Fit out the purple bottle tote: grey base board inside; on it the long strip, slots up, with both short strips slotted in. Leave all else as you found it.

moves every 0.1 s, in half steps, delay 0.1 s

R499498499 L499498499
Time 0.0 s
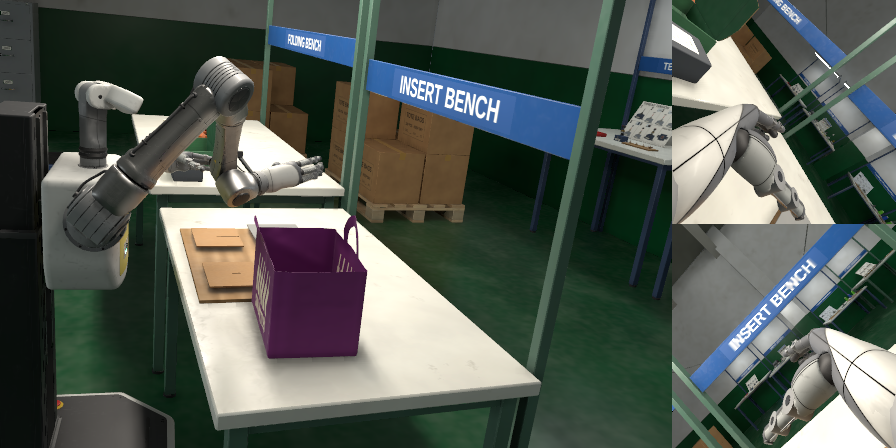C518 R480601701527499596593475474104t509490633i525612635m507613635r489613631e439542611 L403626785596507475475494403104t509510633i525388635m506387635r489387631e294684744

R499496499 L499496499
R497490497e501492501 L497488497e500492500
R499480496e501484501 L499480496e501484499
R499472496e501474504 L499472496e501474499
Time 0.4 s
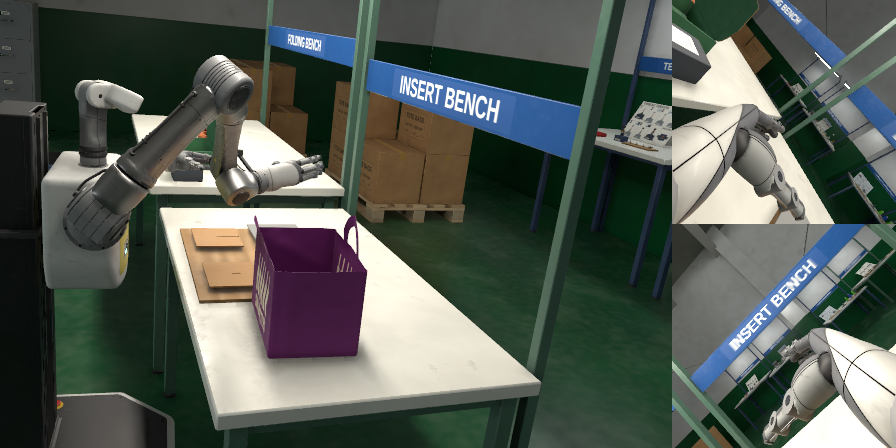C518 R480599701527499596593475474104t509490633i525612635m507613635r489613631e438542611 L402625785596507475475494403104t509510633i525388635m506387635r489387631e294683744

R500466497e501468504 L500464497e501466499
R499456499e500460503 L499456499e500458500
R497450497e499454499 L499448499e501454504
R497442497e496452496 L497442497e501448510
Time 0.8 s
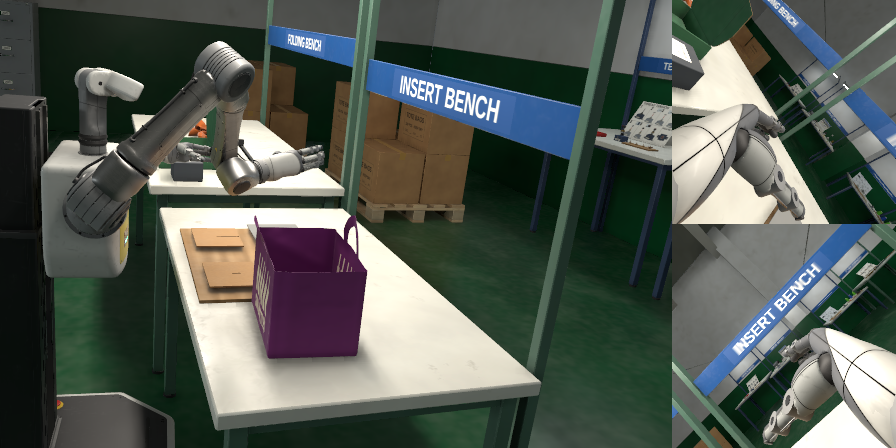C518 R480591701527499596593475474104t509490633i525612635m507613635r489613631e438534611 L403617785596507475475494403104t509510633i525388635m506387635r489387631e294676744

R499448496e497456497 L497448497e500452506
R500454497e500458500 L500454497e501458501
R499458499e501460504 L500458497e501460499
R499456499e501458504 L500456497e501458499
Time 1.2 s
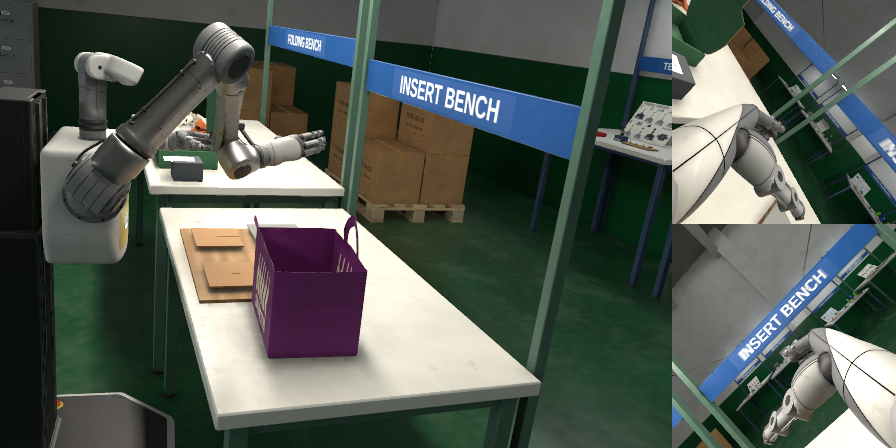C518 R480581701527499596593475474104t509490633i525612635m507613635r489613631e438525610 L403607785596507475475494403104t509510633i525388635m506387635r489387631e294666746

R497454497e500458503 L497454497e500458500
R499452496e500458500 L497452497e501456501
R499454496e501460501 L499456499e500458500
R497454497e500458503 L499454499e501458501
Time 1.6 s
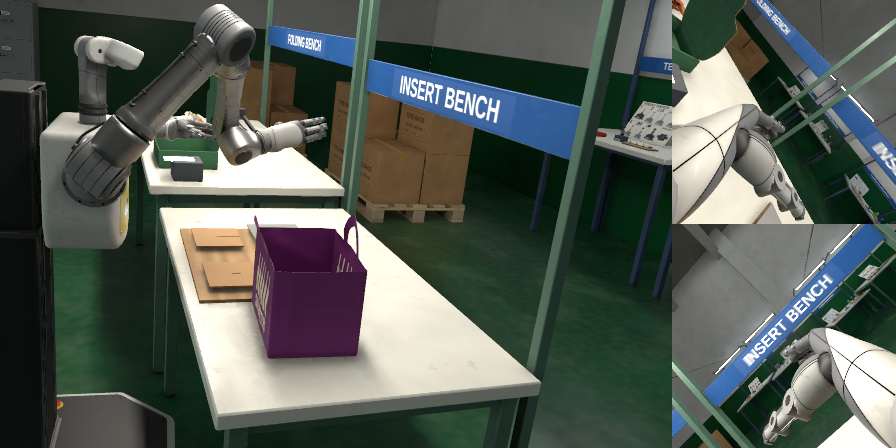C518 R480572701527499596593475474104t509490633i525612635m507613635r489613631e438515610 L403598785596507475475494403104t509510633i525388635m506387635r489387631e294657746

R499456499e501460504 L499456499e501458499
R499454499e500458503 L499454496e500458500
R497456497e501460504 L499456496e500458500
R499458496e501460504 L497456497e501460499
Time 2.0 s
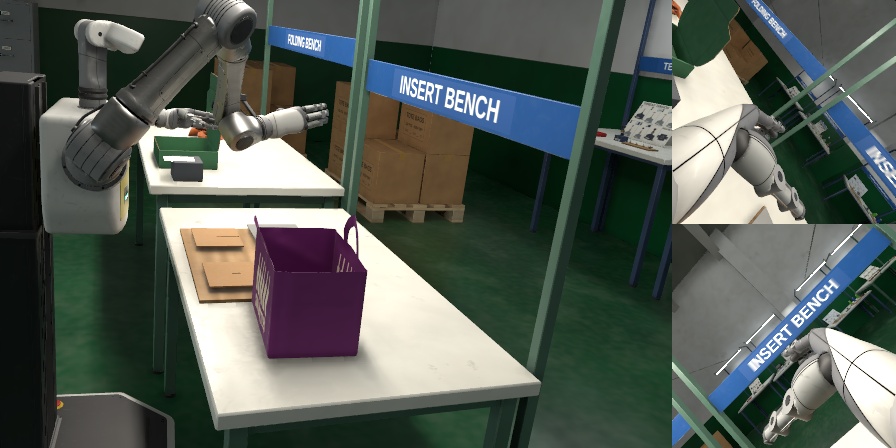C518 R480562701527499596593475474104t509490633i525612635m507613635r489613631e438504610 L403587785596507475475494403104t509510633i525388635m506387635r489387631e294645746

R499456496e501460504 L499456499e503458500
R497454497e501458501 L499452499e501456501
R497454497e500458503 L499452496e501456501
R497454497e500458503 L499452496e501456501
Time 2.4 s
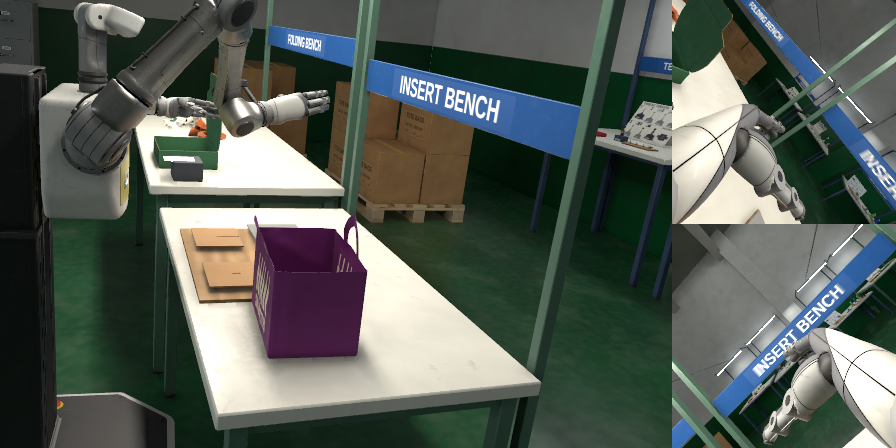C518 R480554701527499596593475474104t509490633i525612635m507613635r489613631e438497610 L403579785596507475475494403104t509510633i525388635m506387635r489387631e294639746

R499454499e500458503 L497454497e500458500
R500456497e500460503 L499456499e501458499
R499454496e500458503 L499456499e500458500
R497456497e501458501 L500456497e501458501
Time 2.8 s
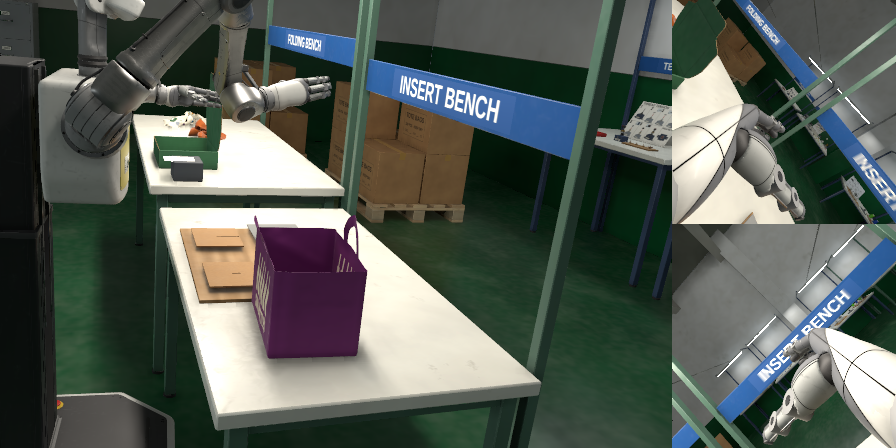C518 R480545701527499596593475474104t509490633i525612635m507613635r489613631e438488610 L403570785596507475475494403104t509510633i525388635m506387635r489387631e294629746

R497456497e503460503 L499456496e501458499
R497456497e501458504 L499454496e501458499
R499454496e500456503 L497452497e501456499
R499456496e501458504 L497456497e501458499
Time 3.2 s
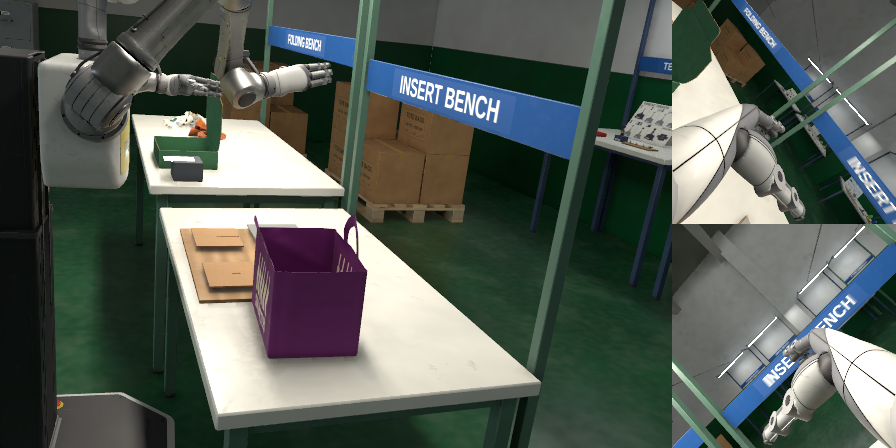C518 R480535701527499596593475474104t509490633i525612635m507613635r489613631e438479610 L403561785596507475475494403104t509510633i525388635m506387635r489387631e294620745

R499464496e505464509 L497464497e502464493
R497474497e504472510 L499474499e502472493
R499482499e503484506 L499482499e502484496
Re500494503
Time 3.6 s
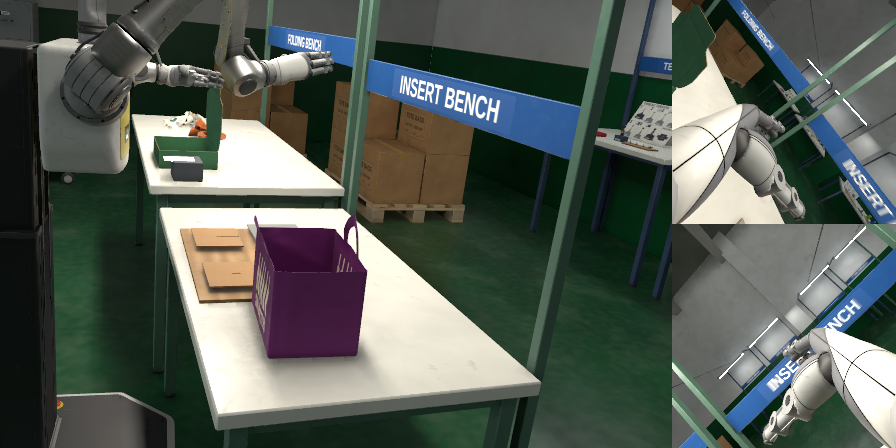C518 R480529701527499596593475474104t509490633i525612635m507613635r489613631e439470611 L403555785596507475475494403104t509510633i525388635m506387635r489387631e294612744

L499494496
hold
hold
L497496497
E499501
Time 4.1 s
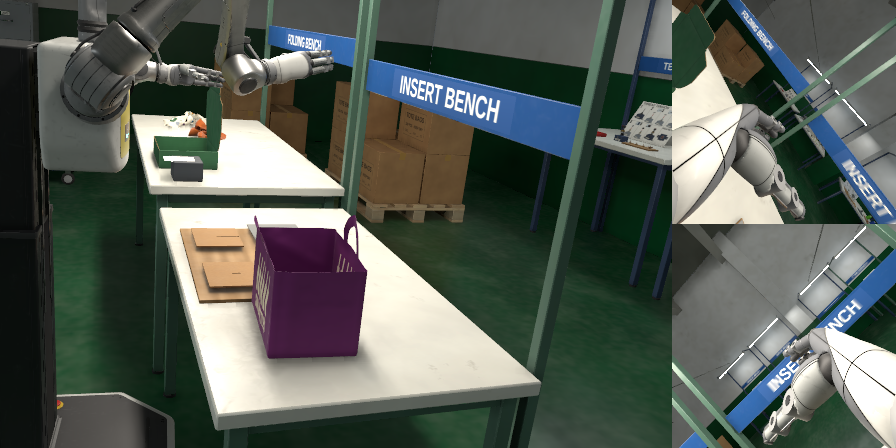C518 R480528701527499596593475474104t509490633i525612635m507613635r489613631e438470611 L403554785596507475475494403104t509510633i525388635m506387635r489387631e294612744

E484507
E456520
E421536
E393550
E378557
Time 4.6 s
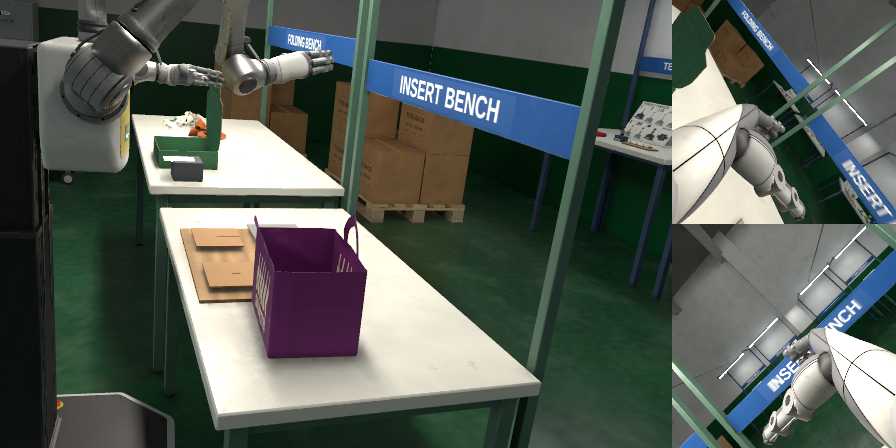C518 R480528701527499596593475474104t509490633i525612635m507613635r489613631e438470611 L403554785596507475475494403104t509510633i525388635m506387635r489387631e294612744

E381555
E402546
E437529
hold
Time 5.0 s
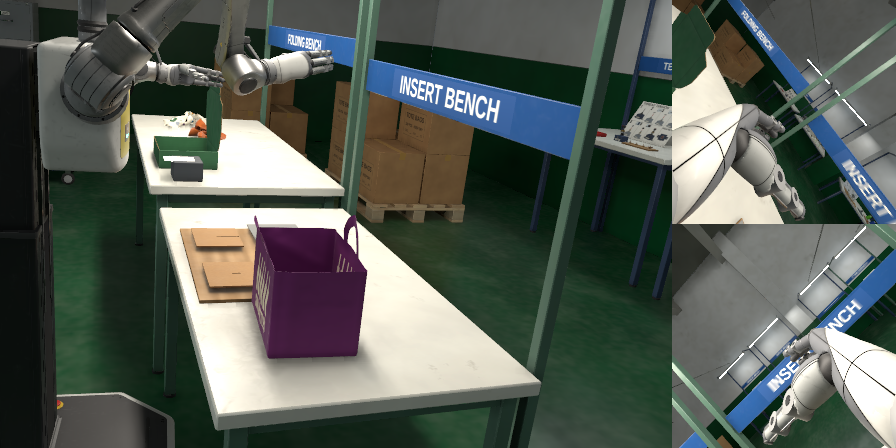C518 R480528701527499596593475474104t509490633i525612635m507613635r489613631e438470611 L403554785596507475475494403104t509510633i525388635m506387635r489387631e294612744

hold
hold
R498498496
hold
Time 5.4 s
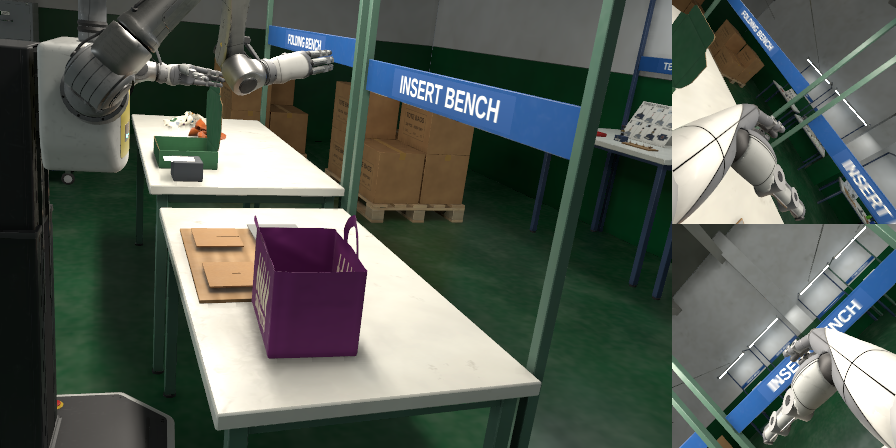C518 R480528701527499596593475474104t509490633i525612635m507613635r489613631e438470611 L403554785596507475475494403104t509510633i525388635m506387635r489387631e294612744

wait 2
Lr500501500
Lr499519501
Lr499551488
Li501500500r500565456
Lr501545447
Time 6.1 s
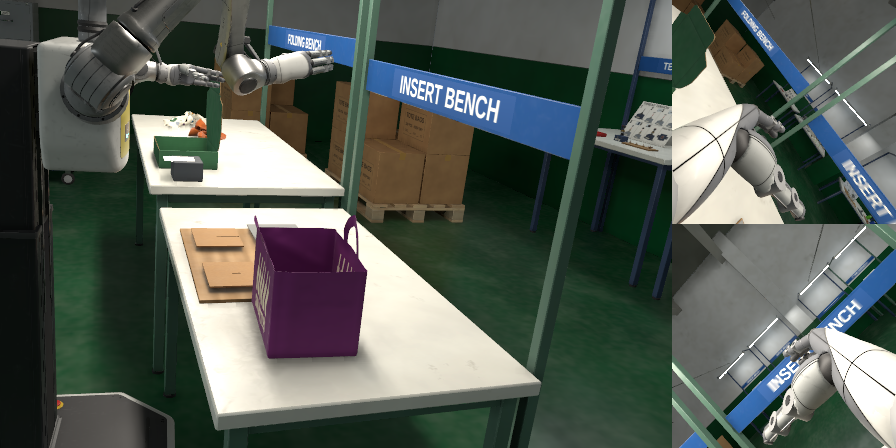C518 R480528701527499596593475474104t509490633i525612635m507613635r489613631e438470611 L403554785596507475475494403104t509510633i525388635m506387635r488427626e294612744

Lr502517460
hold
Lr501501493
Lr500499495
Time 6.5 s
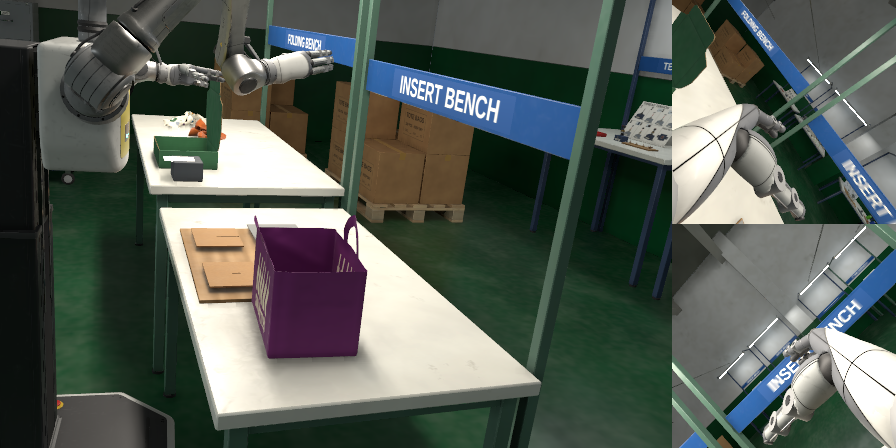C518 R480528701527499596593475474104t509490633i525612635m507613635r489613631e438470611 L403554785596507475475494403104t509510633i526388635m506387635r490458575e294612744

Rr500499500
Rr499481501
Rr499449488
Ri501500500r500435456
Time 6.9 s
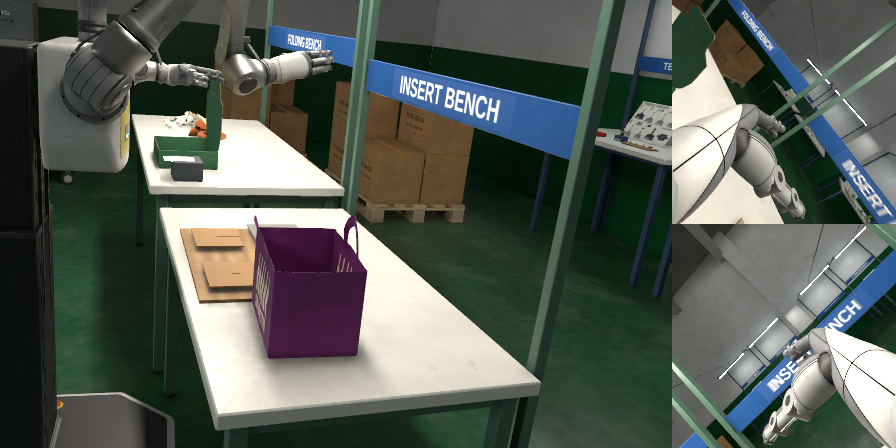C518 R480528701527499596593475474104t509490633i525612635m507613635r488588631e438470611 L403554785596507475475494403104t509510633i526388635m506387635r489457572e294612744

Rr501455447
Rr502483460
Rr501498484
Rr501499493
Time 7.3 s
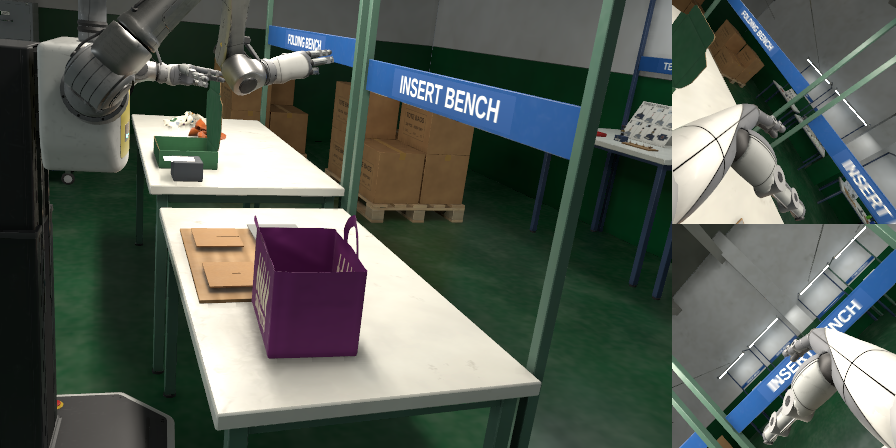C518 R480528701527499596593475474104t509490633i526612635m507613635r489542578e438470611 L403554785596507475475494403104t509510633i526388635m506387635r489457572e294612744

R500500494t500503501i500498501m500499500r500501495 Lt500497501i500502501m500501500
R516516469497508510500t501507501i500495501m500495500 L498496500491498507500t501493501i500506501m500505500
R536534440493518522500t501509500i500491500m500492500 L498494502481498519500t501490501i500509501m500508500
R545542423490524527500t502510500i500492499m500490500e513496461 L504496496476496522500t502490500i500508499m500510500
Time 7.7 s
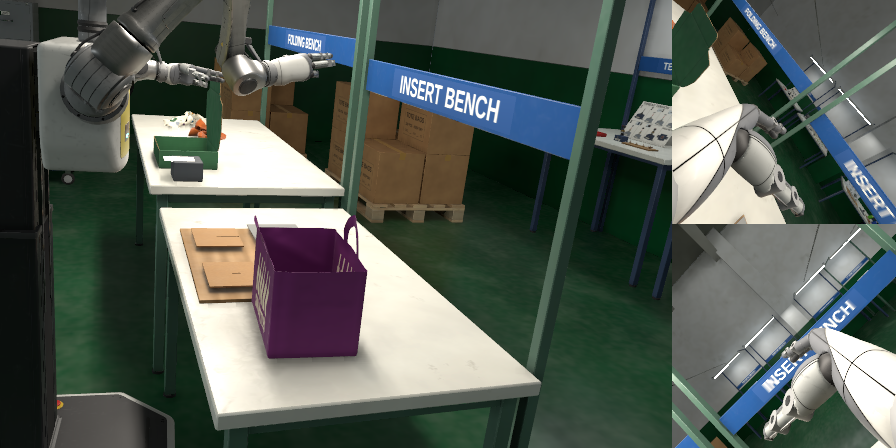C518 R482531698530502595593479471097t509495634i526606637m507609635r489543572e439470610 L403554786596510475476489404096t509505634i526394637m506391635r489457572e294610745

R544544419492524528500t502509500m500490500e511496463 L513498493476496522500t501491500m500511500
R535542420494524528500t502510500i500495499m500489500e511498463 L521504489474498522500t501491500m500511500
R529544422496526530500t502510500i500493500m500489500e513500461 L527510488472498522500t502491500i500503499m500511500
R523544423498526530500t502510500i500490500m500489500e513502461 L531516482473496520500t502491500i500507500m500510500
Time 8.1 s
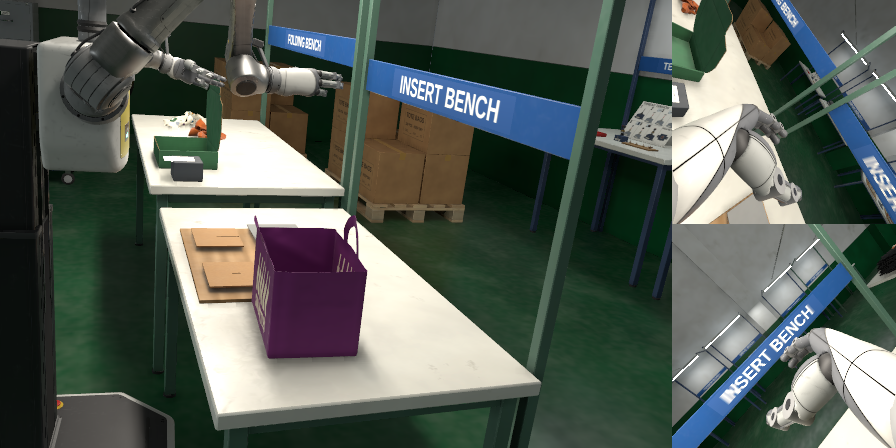C518 R492541681545514588589496455073t512508634i526598635m506596635r489543572e442470601 L406555784594520474481468407074t511493634i526400635m506405635r489457572e291597755

R519544423498524530500t502510500i500489500m500489500e513504461 L534520478473496520500t501491500i500510500m500510500
R513542425500524530500t502510500i500489500m500489500e513504463 L538524474473496520500t501491500i500510500m500511500
R507542426502524528500t501509500i500489500m500490500e513506463 L538528471473496520500t501491500i500510500m500511500
R503542430504524528500t500502500i500494500m500495500e512508465 L538534469473496520500t501492500i500511500m500505500
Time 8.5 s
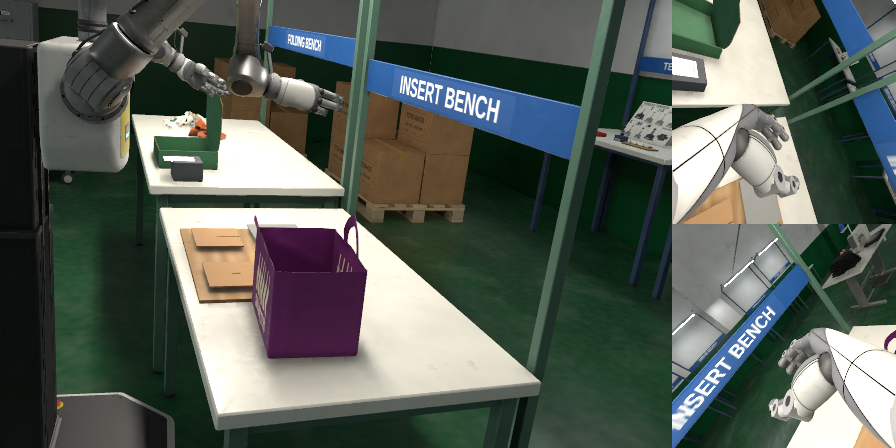C518 R497552663557526578577516438044t514521634i526583635m506580635r489543572e446471590 L415562779591529471491445417047t513480634i526413635m506420635r489457572e296583767

R498542434506524528500t500502500i500495500m500497500e512510465 L538538467475496520500t500498500i500510500m500503500
R494542437508524529500t500498500i500500501m500499500e512510467 L536540464474494522500t500498500i500505500
R492542441508524529500t500507499i500497500m500496499r500500499 L535544462474492522500i499500500
R488540445508524529500t500500501i500499500m500499500 L533546460474492522500t501491498i500503499m500505498r500500498
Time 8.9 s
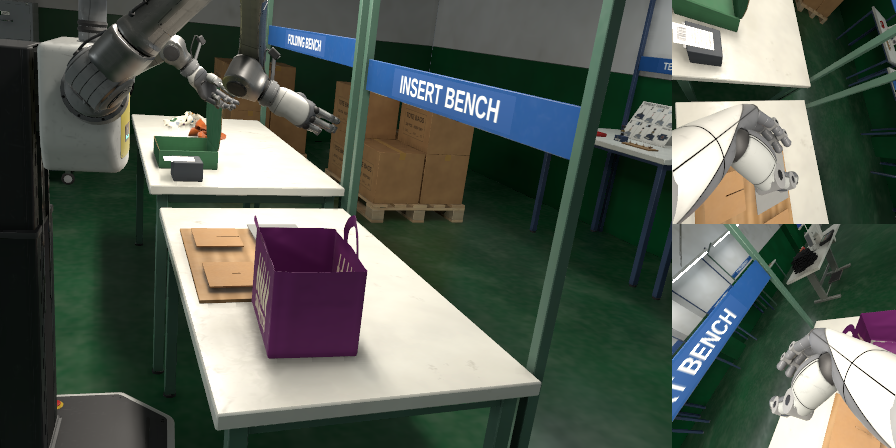C518 R496561651563533570563532429040t514522634i526579636m506577635r489543572e448472584 L422570773588536469503431428038t514477634i526422635m506423635r489457572e301576774

R485540449510524529500t500501500i500497499m500499500 L529546458476492522500t500499500i500501500m500501500r500500499
R483540455510524527500t500499500i500499500m500501500 L525548458476490522500i501501500m500499500
R481540461512524527500t500501500r500500501 L523548459478488523500r500500501
R478538466512526525500e515516483 L521548463480486525500
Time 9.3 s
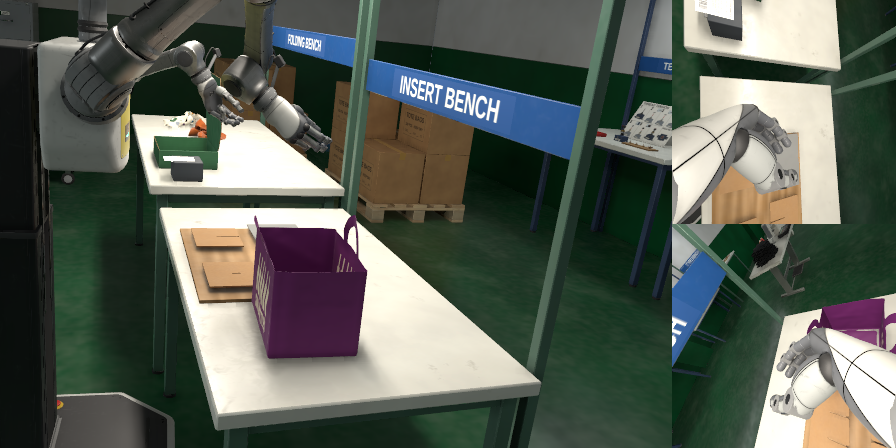C518 R493571640567542560538550422036t514524634i526577635m506576635r489543571e452477575 L429583764584545469522420444035t514475634i526423635m506424635r489457571e313564782

R476538468512526525500e515516487 L516546465480486525500
R476540474512524525500e517520489 L510542469482484525500
R477540480514524525500 L506540472484482523500
R477542488514526525500 L503536478486480523500
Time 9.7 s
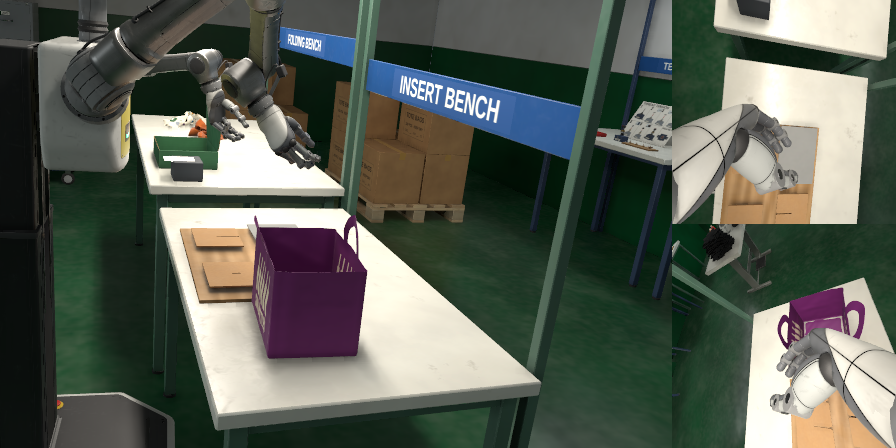C518 R488580635570549552513562423036t514525634i526577635m506576635r489543572e455481573 L432593758579555473542419458036t514475634i526423635m506423635r489457571e323552787

R476542494512526525500 L503534484487478521500
R478544506512526523500 L501530488487476521500
R481546517512528523500 L499530490487476519500
R484552533512528523500e532542534 L501528490487476517500
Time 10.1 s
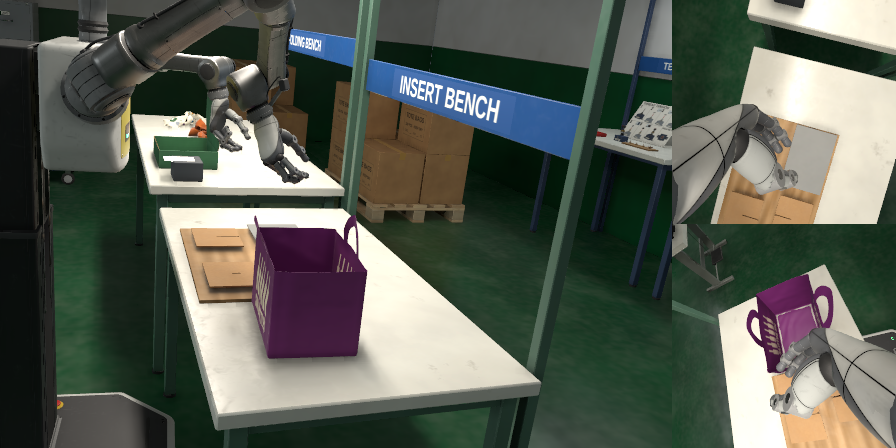C518 R484590636570557542487569429036t514525634i526577635m506576635r489543572e461488575 L432601756574564481560424475036t514475634i526423635m506423635r489457571e333545789

R489558547513528521500e533548550 L503528488487474517500
R496566562511528521500e536560565 L507528482485474517500
R499572572509528521500 L512530477483476517500
R495578570506526522500 L518536465483478517500
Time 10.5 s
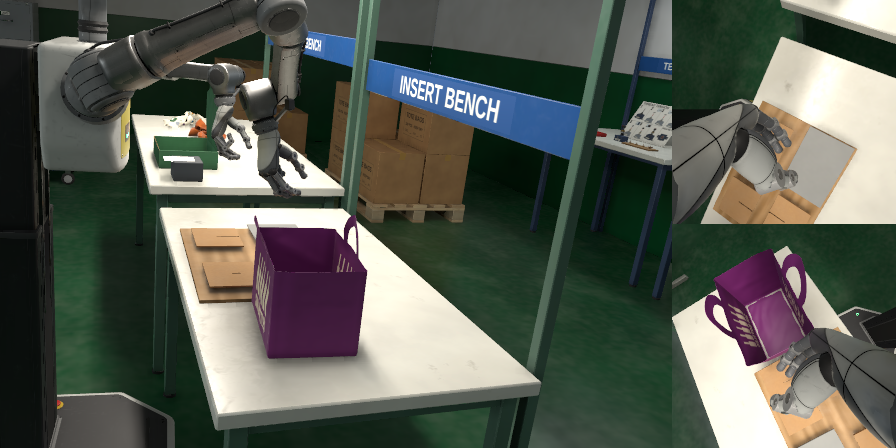C518 R483602646569564533465570438036t514525634i526577635m506576635r489543572e466496584 L433606754569571486570429493036t514475634i526423635m506423635r489457571e339551790

R486582561504526526500 L523540455483478519500
R475584548502522530500 L528546444485478521500
R463586538500518532500 L530554436488480523500
R452586529500514534500 L528564438494482524500
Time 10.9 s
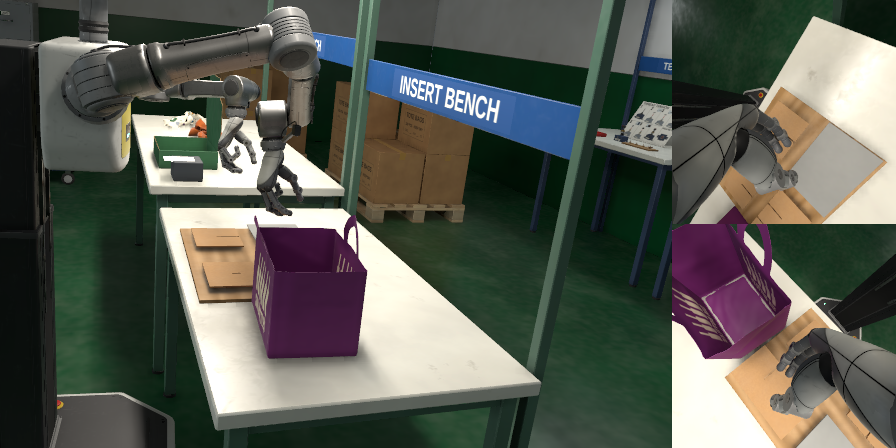C518 R479620658560577521440561448036t514525634i526577635m506576635r489543572e472513597 L438617744560579488580441513036t514475634i526423635m506423635r489457571e353566789

R446582522502512534500 L522570443500482526500
R449578517504516532500 L513578455508480525500
R455576509504520530500 L506582466514480523500
R476566500505526522500 L497586478519482521500
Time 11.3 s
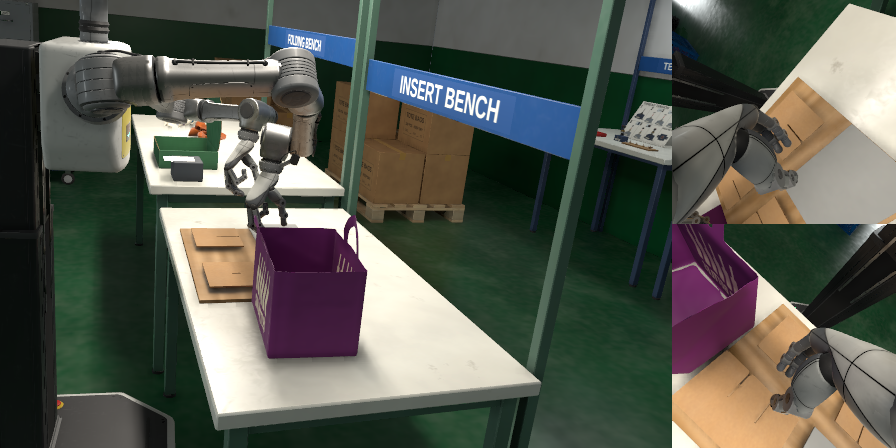C518 R468638663543589515422545457036t514525634i526577635m506576635r489543572e476533601 L442633734546589497587456524036t514475634i526423635m506423635r489457571e371580783

R496554494507530515500e507556480 L493586485519484517500
R505532492505522508500 L493556491513488511500
L494520496
hold
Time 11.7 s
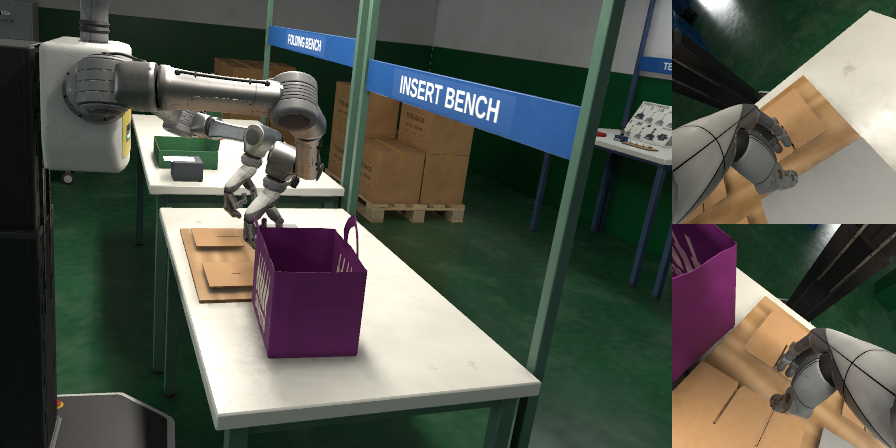C518 R467648662535593511411537472036t514525634i526577635m506576635r489543572e477545598 L441648733535593511588463528036t514475634i526423635m506423635r489457571e379589777

L496498500
hold
hold
L500496496
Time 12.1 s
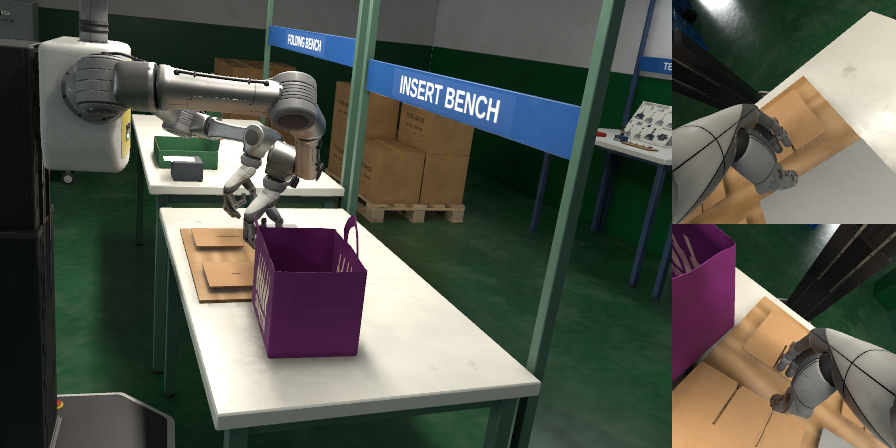C518 R467648662536593511411537472036t514525634i526577635m506576635r489543572e477545598 L441648733536593511588463528036t514475634i526423635m506423635r489457571e379589777

R498496496
L498496496
hold
hold
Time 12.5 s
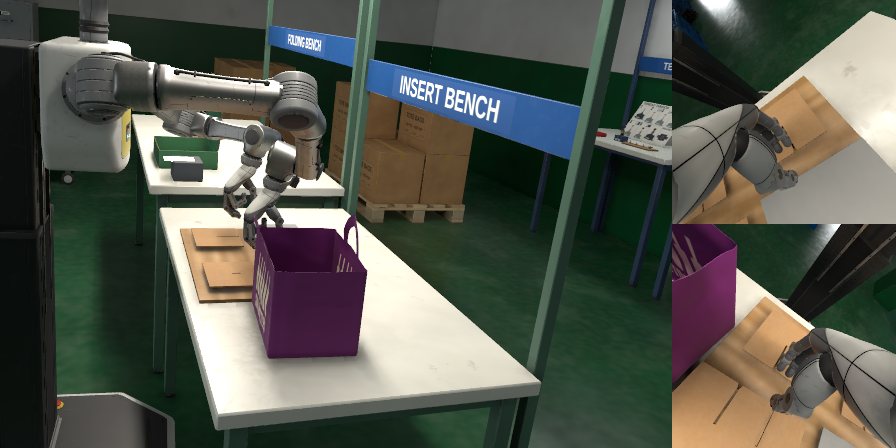C518 R467648662536593511411537472036t514525634i526577635m506576635r489543572e477545598 L441648732536593511588463528036t514475634i526423635m506423635r489457571e379589777

hold
Le511476509
Le521444519
Le527426522
Le529424516
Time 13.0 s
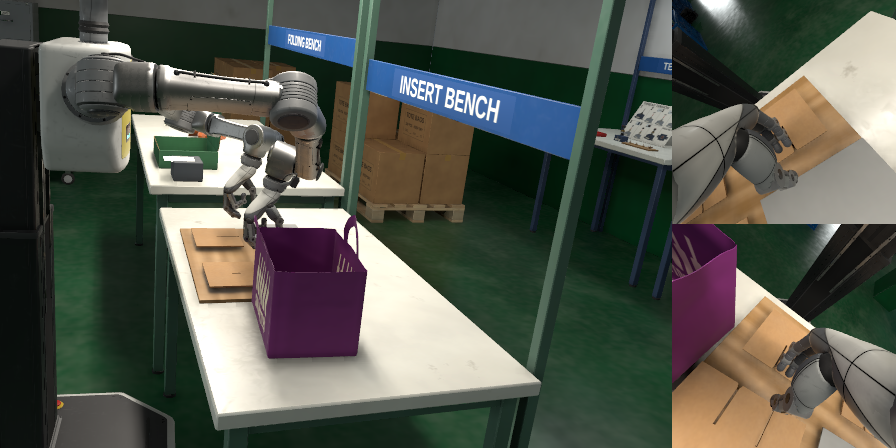C518 R467648662536593511411537472036t514525634i526577635m506576635r489543572e477545598 L441648732536593511588463528036t514475634i526423635m506423635r489457571e381584779

Le529426512
Le530430508
Le530432504
Le532432500
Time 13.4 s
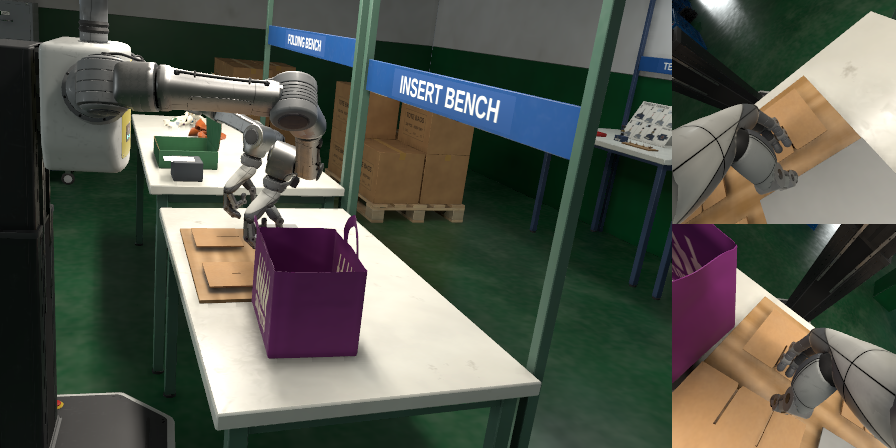C518 R467648662536593511411537472036t514525634i526577635m506576635r489543572e477545598 L441648732536593512588462528036t514475634i526423635m506423635r489457571e388565782

Le530436498
Le530442494
R498498498 Le533442490
Le533442488
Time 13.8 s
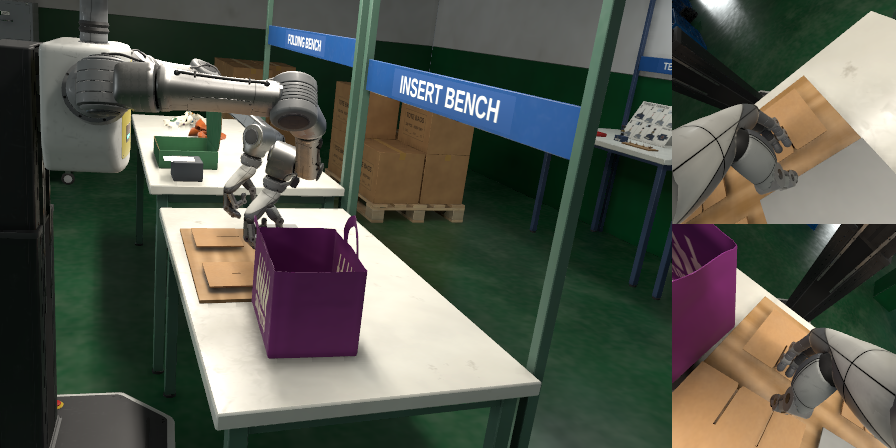C518 R467648662536593511411537472036t514525634i526577635m506576635r489543572e477545598 L441648733536593512588462528036t514475634i526423635m506423635r489457571e393555782

hold
hold
hold
hold
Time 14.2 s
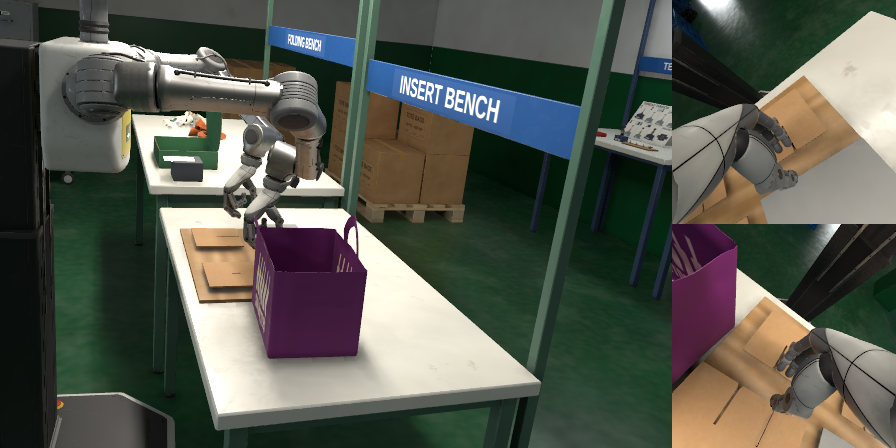C518 R467648662536593511411537472036t514525634i526577635m506576635r489543572e477545598 L441648733536593511588463528036t514475634i526423635m506423635r489457571e396547781

hold
R512524499500500498500 L512526499500500498500
R526552502 L526552502e531534482
R534564504 L532566504502500498500
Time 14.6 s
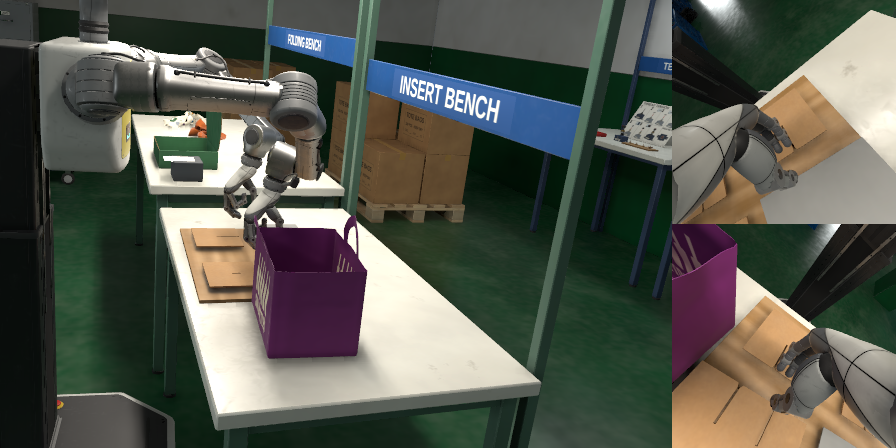C518 R468649662536593511412538472036t514525634i526577635m506576635r489543572e477546598 L442649733536593511588462528036t514475634i526423635m506423635r489457571e397548780

R536560506502500498500 L532560504
R534548506502500494500 L530550504502500496500
R534536506503500492500 L532538506503500492500
R536520508505500490500 L535522510503500490500
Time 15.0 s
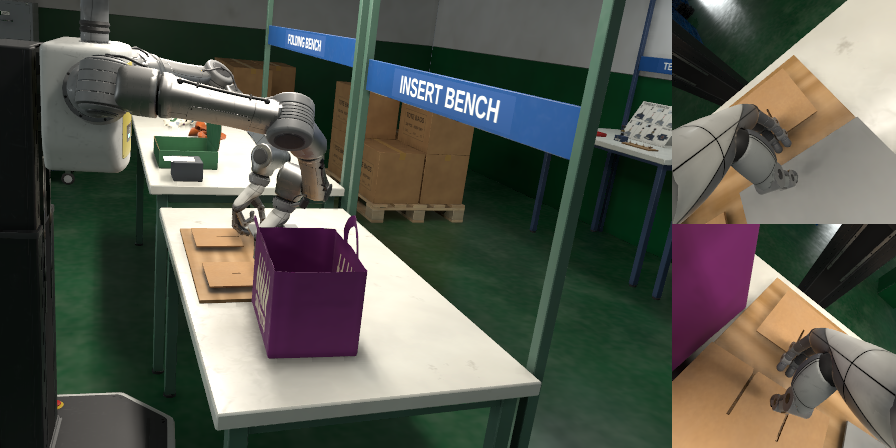C518 R476663664538592511412539472036t514525634i526577635m506576635r489543572e476558601 L450664734537592512588461528036t514475634i526423635m506423635r489457571e404558776

R539508511505500488500 L539510511503502488500
R541500511505500486500 L541500511505500486500
R541498511505500486500 L541496511505500486500
R539496511505500488500 L541496511505500488500
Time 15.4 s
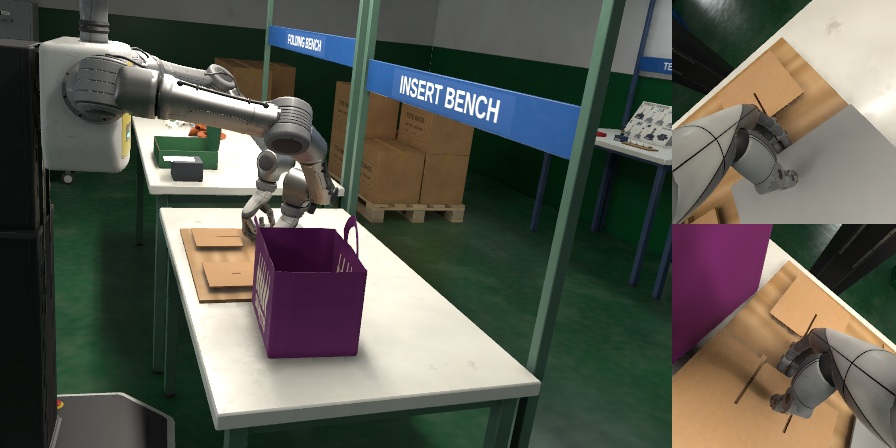C518 R484665666544589514415546474036t514525634i526577636m506576635r489543572e475559603 L457666737544589514585454527036t514475634i526423635m506423635r489457571e406559774

R535496510503500488500 L538496509503500488500
R528496508 L530496508
R518498503502500496500 L518496505502500496500
R508498501
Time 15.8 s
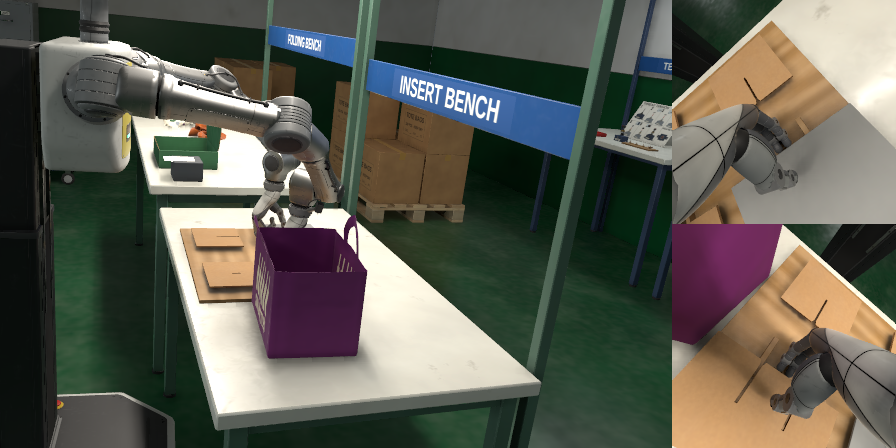C518 R492665669550585515419552475036t514525634i526577636m506576635r489543572e475559605 L466666739550585516581448526036t514475634i526423635m506423635r489457571e407559773

hold
R496498496 L496498496
R492498495 L492498497
hold
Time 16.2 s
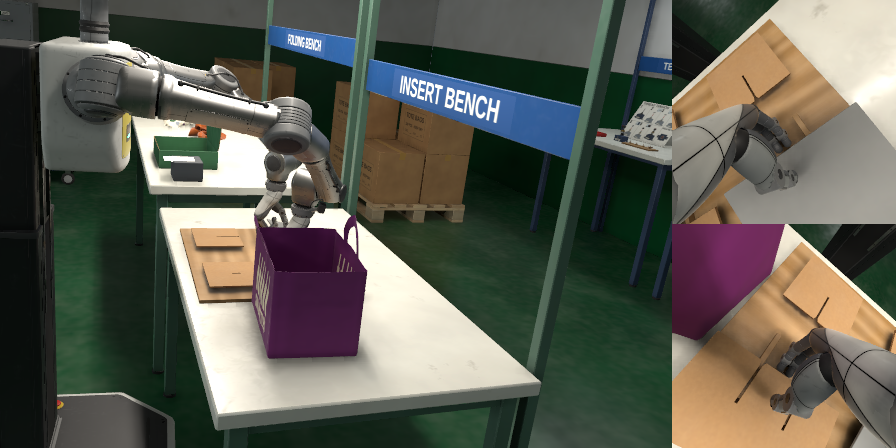C518 R493665669550585516419553475036t514525634i526577636m506576635r489543572e475559604 L467666739550585516581447525036t514475634i526423635m506423635r489457571e408559773

hold
hold
R502498494508488499500t501504500i500496500m500497501 L502498498500500494500t501496499i500503500m500503500
R509498489516476499500i500498500m500499500 L504498498503500490500t501496499i500504500m500504500
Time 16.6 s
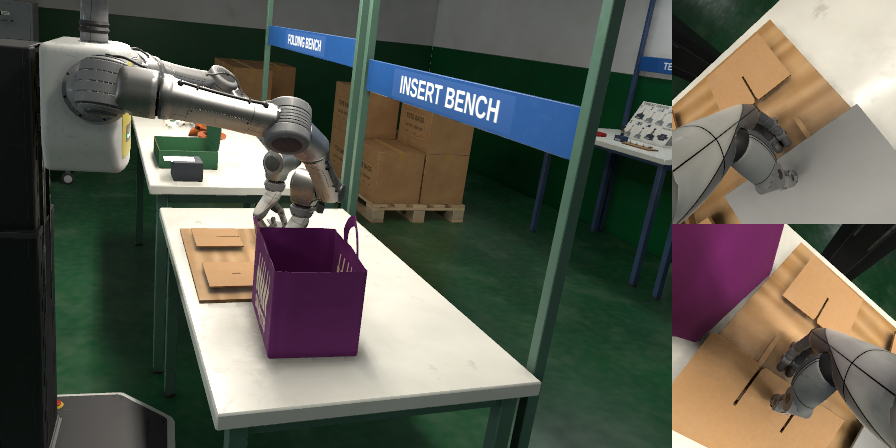C518 R493665669550585516419553475036t514525634i526577636m506576635r489543572e475559604 L466666739551585516581447525036t514475634i526423635m506423635r489457571e407559773

R513498485520472499500t501510498i500495499m500496499r500500498 L506498498505498488500t500499500i499499500m500499500
R513498487520472499500t500501500i500498500m500498500r500500499 L506496498505498486500t500495500i499501500m500501500r500500499
R513500487520474499500t500505499i500497500m500497500 L506498500505498486500t500501500i500501500r499500500
R513498489520474499500t499497501i500500501m500500501r500500501 L506498502503498488500t500499500i500501500m500501500r499500500
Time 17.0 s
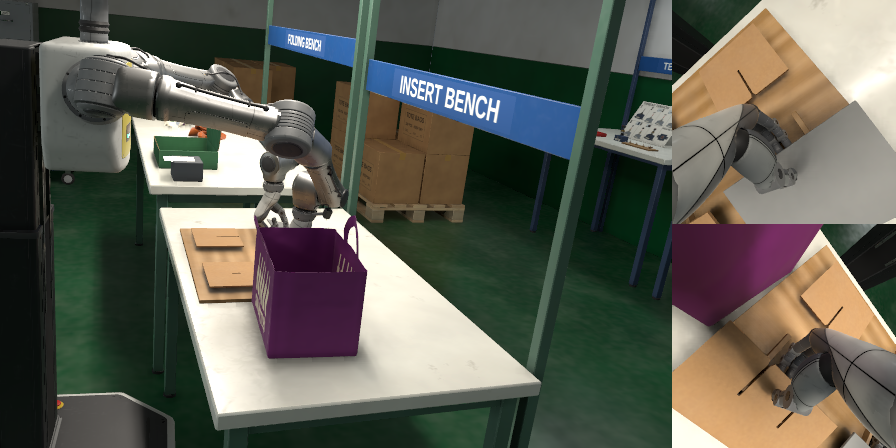C518 R495665668546581535425557467024t516532633i526572635m506573635r489543570e477560594 L468665740557580519576440525031t515472634i525424635m506425635r489457571e407559774

R513500489520472497500i500501500 Lt500492498i500504499m500504499r500500498
R513500489520474497500i500501500 Lt500501500i500499500m500499500r501500500
R507500490512484499500 Lt500495499i500503500m500503500r501500500
Lt499504501i500499501m500500501r500500501
